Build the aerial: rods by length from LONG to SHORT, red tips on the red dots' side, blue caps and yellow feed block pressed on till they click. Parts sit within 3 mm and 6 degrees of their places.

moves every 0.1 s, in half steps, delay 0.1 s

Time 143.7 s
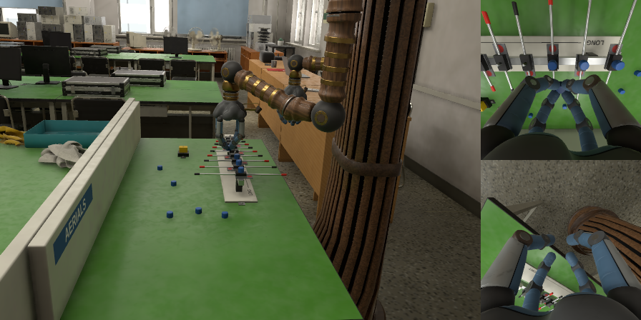C519 R570616761500600500511500401039t500471679i529500679m500529679r471500679e663532716 L497617646500600499578500438012t500515676i516500676m500484677r484500677e576571584

L525514580
L517524555
L510524526
L504518507
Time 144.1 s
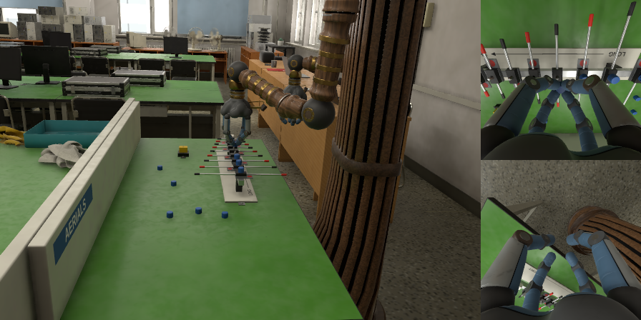C519 R570616761500600500511500401039t500471679i529500679m500529679r471500679e663532716 L502619663500600499578499438012t500515676i516500676m500484677r484500677e569570588

L501512497
L501506497
hold
hold
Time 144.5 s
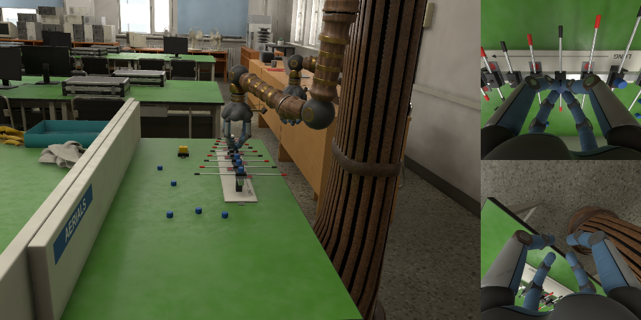C519 R570616761500600500511500401039t500471679i529500679m500529679r471500679e663532716 L503622665500600500578500438012t500515676i516500676m500484677r484500677e570570588

L501500497
hold
Lm499550450
hold
L501500497
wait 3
L500504496
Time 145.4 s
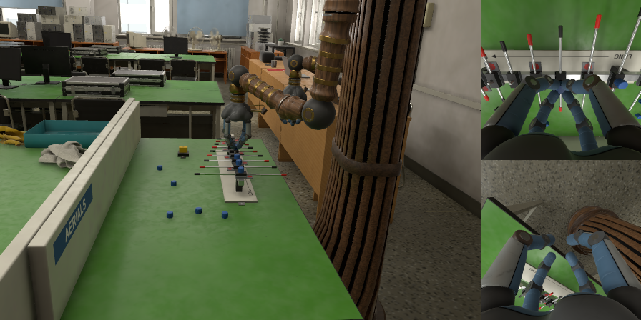C519 R570616761500600500511500401039t500471679i529500679m500529679r471500679e663532716 L503622665500600500578500438012t500516676i516500676m500484677r484500677e570570588

L498510497
L498512497
L501512497
L501510497
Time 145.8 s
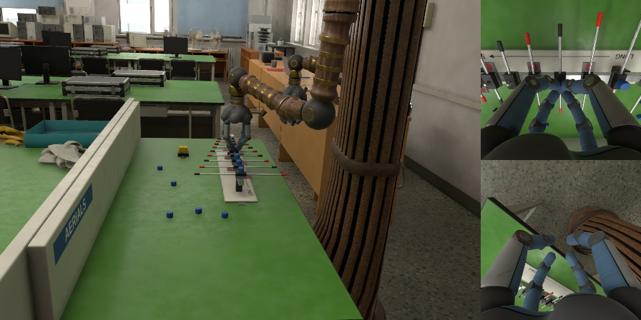C519 R570616761500600500511500401039t500471679i529500679m500529679r471500679e663532716 L502625665500600500578500438012t500516676i516500676m500484677r484500677e570570588

L502512499
hold
L501510497
hold
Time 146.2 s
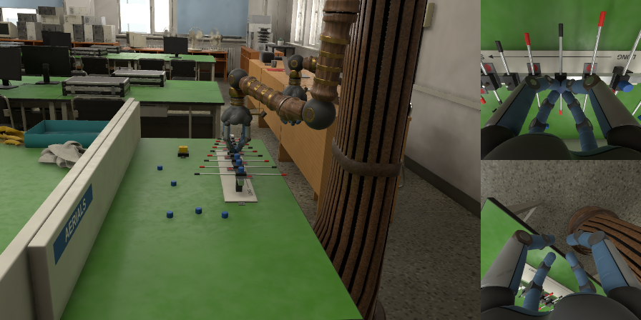C519 R570617761500600500511500401039t500471679i529500679m500529679r471500679e663532716 L502626665500600500578500438012t500516676i516500676m500484677r484500677e570570588

hold
L502502496t500473480i460501467m499542465r541500466
L501504497t500490494i484500491m500516490r516500491
L501504497t500501500i500500501m500500501r500501500
Lt500501500i501500500m500499500r499500500
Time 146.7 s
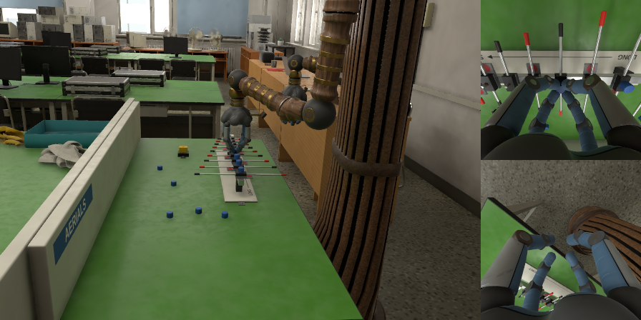C519 R570616761500600500511500401039t500471679i529500679m500529679r471500679e663532716 L502627665500600500578500438013t500516676i516500677m501484677r484500677e570570588

Lt500501499i501500499m500499499r499500499
L502498496t500501499i501500499m500499499r499500499
L501486497t500506500i506500500m499494500r494500500
L500472496500502500500t500509501i510500500m499490500r490500501
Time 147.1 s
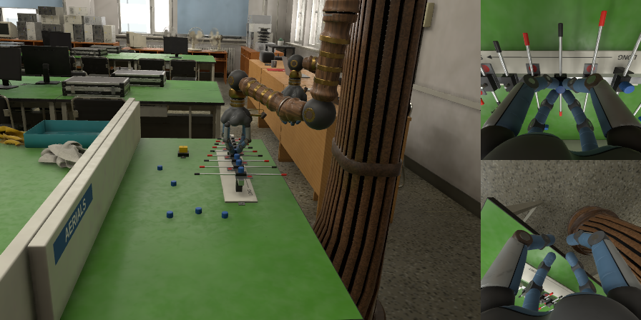C519 R570616761500600500511500401039t500471679i529500679m500529679r471500679e663532716 L502627665500600500578500438018t500519676i519500677m501481678r481500677e570570588

L498460480500504500500t500508502i509500501m499490501
L498454460500510500500m500494501
L497464426500530500500t500502501i502500501m500498501r498500501
L495478395500550500500r499500501
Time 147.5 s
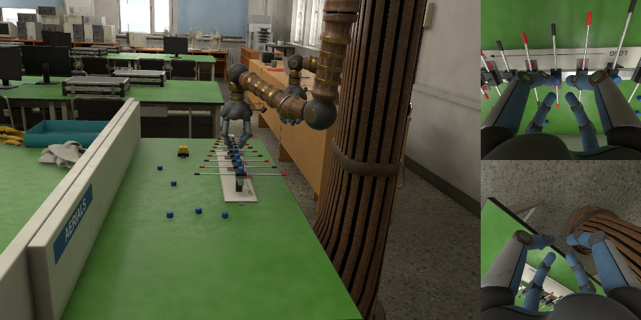C519 R570616761500600500511500401039t500471679i529500679m500529679r471500679e663532716 L502619661500600500576500435037t500528678i528500678m500471678r472500678e572571587

L495492381500562500500e548502455
L494500379500568500500e536500443
L493506373498574501500e533496437
L491510374498574501500
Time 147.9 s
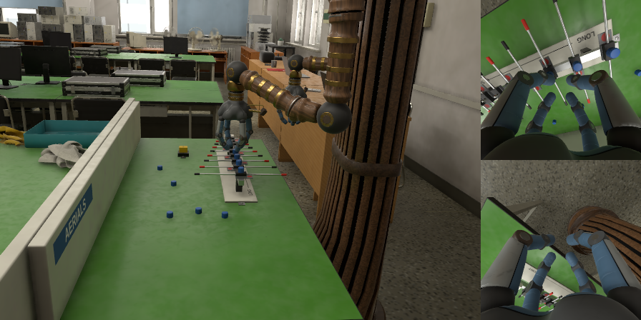C519 R570616761500600500511500401039t500471679i529500679m500529679r471500679e663532716 L501616638500600501542501409038t500529678i529500678m500471679r471500679e582571577

L492516380498572501500
L493522382497570502500t500501500
L494526379497564502500
L493530373498558501500
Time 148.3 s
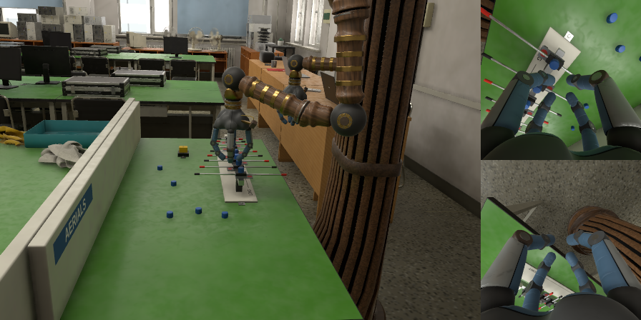C519 R570616761500600500511500401039t500471679i529500679m500529679r471500679e663532716 L499620611500600501488501401038t500529678i529500678m500471679r471500679e590569566

L492540369498538501500
L493548370498516501500
L495556381
L494564396e513494483
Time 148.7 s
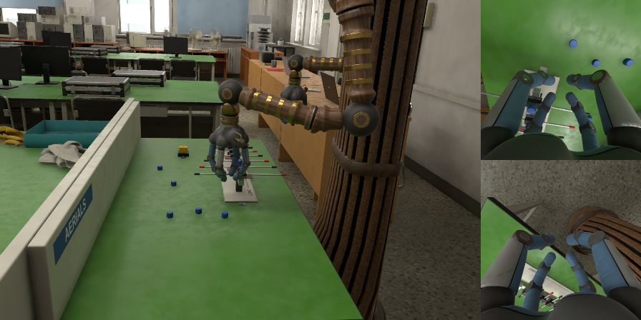C519 R570616761500600500511500401039t500471679i529500679m500529679r471500679e663532716 L497628584500600501460501408039t500529678i529500678m500471679r471500679e597567559

L496566424e507496487
L497564454e503498494
L499552478
L499534494
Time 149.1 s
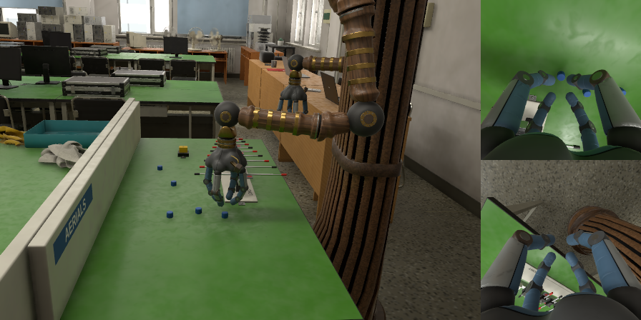C519 R570616761500600500511500401039t500471679i529500679m500529679r471500679e663532716 L496642566500600501460501408039t500530678i529500678m500471679r471500679e599566557

L500518500
hold
hold
hold
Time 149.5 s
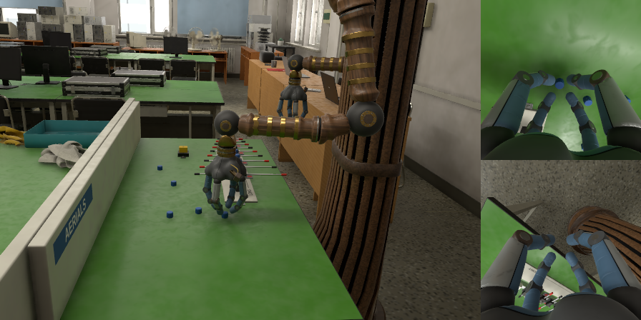C519 R570616761500600500511500401039t500471679i529500679m500529679r471500679e663532716 L496647565500600500460500408039t500530678i529500678m500471679r471500679e599566557

hold
hold
L499500503
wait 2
L501516502m500501500r501500500
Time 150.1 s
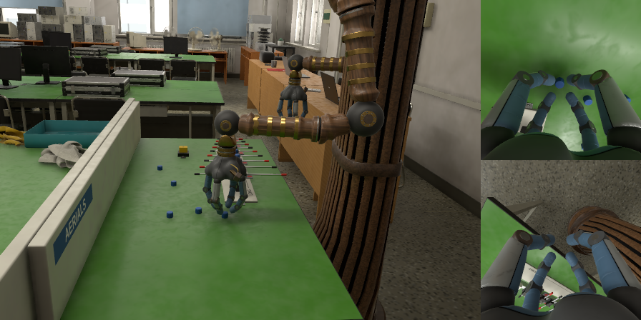C519 R570616761500600500511500401039t500471679i529500679m500529679r471500679e663532716 L496647566500600500460500408039t500530678i529500678m500471679r471500679e599566557

L503530505t500494500i495500500m500506500r507500500
L504524502t500489500i489500500m500512500r512500500
L500510500t500489500i489500500m500512500r511500500
L502504499t500495500i495500500m500506499r506500499
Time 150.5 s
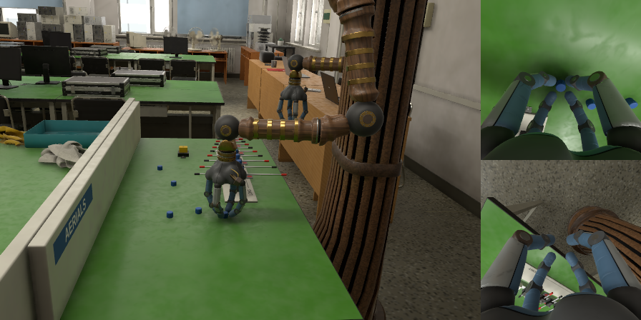C519 R570616761500600500511500401039t500471679i529500679m500529679r471500679e663532716 L496651566500600500460500408028t500524679i525500679m500476679r477500679e599566557

Lt500498500i498500500
Lt500486491i479500487m500522486r522500486
L499498498t500473481i461500470m500540470r540500470
L499486498t500466473i452500457m500548457r548500457
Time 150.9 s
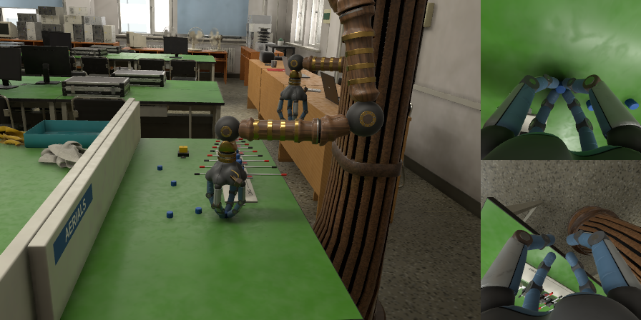C519 R570616761500600500511500401039t500471679i529500679m500529679r471500679e663532716 L496652566500600500460500408015t500518678i518500678m500483678r483500678e599566557

L499470503t500464471i450500453m500550452r550501452
L502446515t500464470i450500451m500551451r550501451
L502426531500502500500m499551450
L502416561501504497500i449500451r550501451
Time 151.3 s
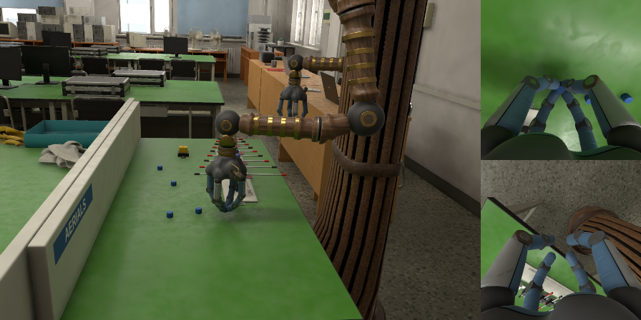C519 R570616761500600500511500401039t500471679i529500679m500529679r471500679e663532716 L496645568500600500460500408012t500516677i517500677m500484677r485499677e599566557

L503418590501506497500
L502430609499508498500
L503444620499510498500
L505456626502510499500
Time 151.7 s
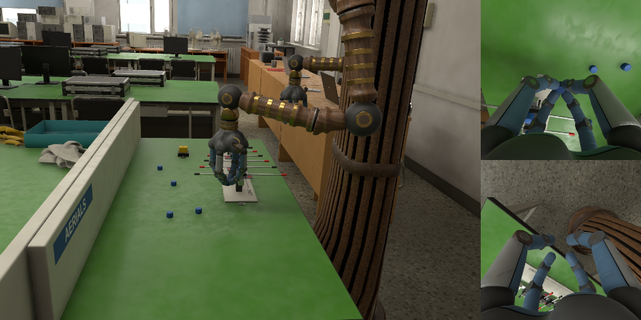C519 R570616761500600500511500401039t500471679i529500679m500529679r471500679e663532716 L497628585500600500456500410012t500515676i517500677m500484677r485499677e597567559

L504464629502510499500
L505472631502510499500
L506476632502510499500
L505482631502510499500
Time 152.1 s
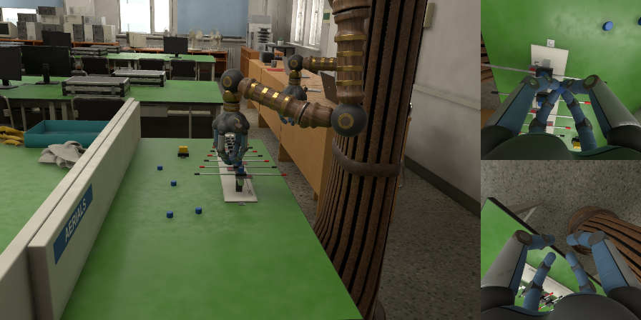C519 R570616761500600500511500401039t500471679i529500679m500529679r471500679e663532716 L498620613500600500449500414012t500515676i517500677m500484677r485499677e588569566

L505486631502510499500
L505490631502510499500
L505492631502510499500
L506496628502510499500
